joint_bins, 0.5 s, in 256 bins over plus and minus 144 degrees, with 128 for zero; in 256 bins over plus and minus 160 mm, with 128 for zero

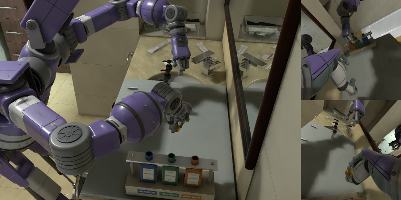R joints 120 42 -91 97 100 -54 -12, 538 -59 219, -1 0 -100, 42 91 0, 18, tips 15 30 124, 23 63 125, 6 63 125, -10 42 56. L joints 129 60 -92 95 118 -67 -38, 519 204 277, 0 1 -100, -35 94 1, 32, tips 16 -15 109, 16 -79 109, 6 -44 74, -10 -40 66. Torso joints 414. Base. Camera 570 -843 921, -12 79 -60, 99 15 0

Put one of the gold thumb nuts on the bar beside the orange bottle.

128 126 127 109 130 128 124 9 128 128 128 128 128 128 128 128 128 128 128 128 129 128 128 128 128 128 128 85 128 128 128 128 128 128 128 128 128 128 128 128 125 128 128 128
